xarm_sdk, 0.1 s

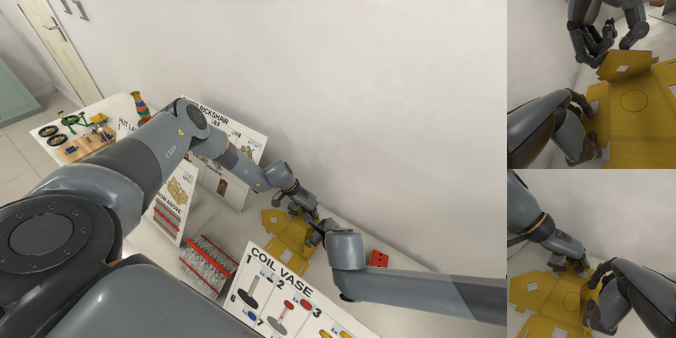R 452 11 72, -6 38 -92, 93 -30 -19, 8, tips 17 29 107, 25 64 109, 6 44 75, -13 40 67. L 547 70 0, -3 0 -100, -29 96 1, 10, tips 18 -28 107, 26 -64 109, 6 -44 75, -13 -40 67. Base. Head 29 49. Camera 117 37 708, 58 32 -75, 48 -88 0
right.set_servo_cartesian([451.6, 11.3, 72.0, -168.2, -19.8, 67.9])
right.set_gripper_position(74)
right.move_thumb(17.5, 28.9, 107.0)
right.move_index(25.5, 63.7, 109.2)
right.move_middle(5.6, 43.9, 75.1)
right.move_ring(-13.1, 40.2, 66.7)
left.set_servo_cartesian([547.0, 70.1, 0.3, 179.5, -1.9, -162.8])
left.set_gripper_position(88)
left.move_thumb(17.9, -27.6, 106.9)
left.move_index(25.6, -64.4, 108.6)
left.move_middle(5.6, -43.8, 74.9)
left.move_ring(-13.1, -40.3, 66.7)
base.move(0.0, 0.0, 0.0)
head.move(28.6, 48.7)

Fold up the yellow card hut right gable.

right.set_servo_cartesian([459.1, 44.4, 51.1, -167.5, -22.3, 68.2])
right.set_gripper_position(84)
right.move_thumb(17.6, 28.0, 107.9)
right.move_index(25.4, 64.6, 108.9)
right.move_middle(5.6, 43.9, 75.3)
right.move_ring(-13.1, 40.3, 67.2)
left.set_servo_cartesian([545.0, 71.1, -6.2, 179.0, -2.0, -162.9])
left.set_gripper_position(85)
left.move_thumb(17.9, -29.6, 106.9)
left.move_index(25.6, -64.4, 109.6)
left.move_ring(-13.1, -40.3, 66.6)
head.move(28.5, 48.7)
